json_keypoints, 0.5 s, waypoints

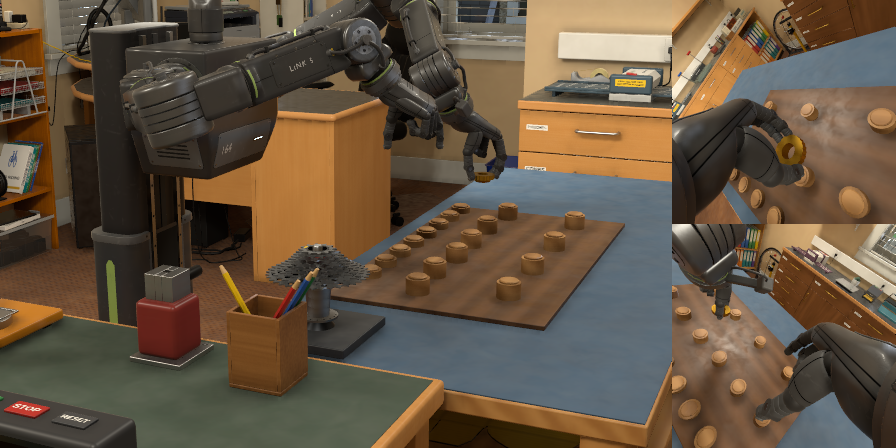R 510 -130 247, -12 27 -96, 92 39 0, 48, tips 12 -2 105, 12 80 105, 5 37 62, -8 34 55, -18 32 50. L 562 82 160, 1 0 -100, -61 -80 0, 34, tips 13 -15 104, 20 -61 105, 6 -62 105, -8 -36 47, -18 -35 43. Base. Camera 1086 -1681 557, -40 88 -26, 91 42 -1
{"right": {"points": [523.8, -163.1, 361.8, 478.7, -143.6, 247.2, 541.3, -117.2, 247.2], "thumb": [12.4, -2.1, 104.8], "index": [12.4, 80.2, 105.3], "middle": [5.3, 36.7, 62.1], "ring": [-7.9, 33.5, 55.3], "little": [-17.6, 32.5, 49.8]}, "left": {"points": [561.3, 82.4, 279.6, 545.6, 60.3, 159.6, 578.2, 103.3, 159.6], "thumb": [12.5, -15.1, 104.2], "index": [20.3, -61.3, 105.2], "middle": [5.5, -62.1, 105.1], "ring": [-8.1, -35.6, 46.9], "little": [-18.4, -35.2, 42.5]}, "base": [0.0, 0.0, 0.000]}

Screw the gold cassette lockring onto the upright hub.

{"right": {"points": [523.9, -167.1, 361.8, 478.9, -147.6, 247.1, 541.5, -121.2, 247.1], "thumb": [12.0, -1.8, 104.7], "index": [12.4, 79.6, 105.2], "middle": [5.3, 36.7, 62.2], "ring": [-7.9, 33.5, 55.4], "little": [-17.4, 32.5, 49.2]}, "left": {"points": [555.7, 81.9, 297.7, 546.0, 64.7, 177.7, 566.4, 98.4, 177.7], "thumb": [13.8, -27.4, 102.3], "index": [19.4, -56.0, 104.4], "middle": [5.4, -56.8, 103.6], "ring": [-8.2, -34.9, 47.6], "little": [-18.2, -35.2, 42.5]}}
